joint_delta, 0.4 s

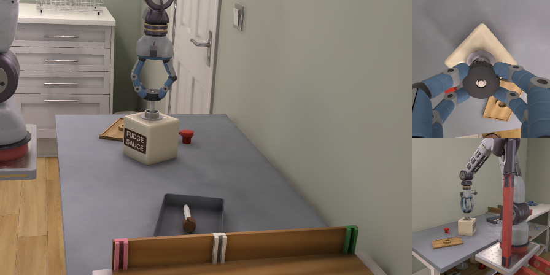R joints 0 5 124 0 50 -170, 708 -2 183, 0 0 -100, -98 19 0, 29, tips 19 -22 145, 18 23 146, -18 23 145, -18 -23 145. Torso joints 306. Camera 424 -1521 600, 26 91 -33, 96 -25 7

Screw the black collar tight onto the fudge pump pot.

R500521519500459500485t499517493i500473489m500474489r500526489
